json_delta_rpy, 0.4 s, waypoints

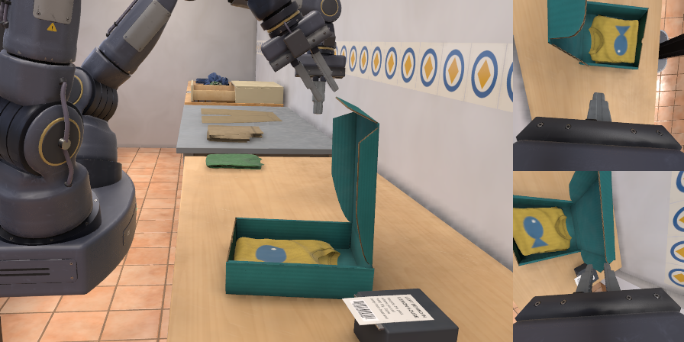R 515 -84 383, 58 -3 -82, 81 -15 57, 20. L 581 195 313, -3 -17 -98, -99 17 0, 0. Base. Camera 274 -937 458, 14 96 -25, 99 -14 3

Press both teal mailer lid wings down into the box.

{"right": {"position": {"x": 7.8, "y": -31.7, "z": -5.6}, "rotation": {"roll": 2.9, "pitch": 8.6, "yaw": 1.2}, "grip": 0.11}, "left": {"position": {"x": 11.6, "y": -6.1, "z": -4.3}, "rotation": {"roll": -0.3, "pitch": -0.2, "yaw": 0.0}}, "base": {"forward": 0.0, "left": -0.1, "turn_left": 0.0}}
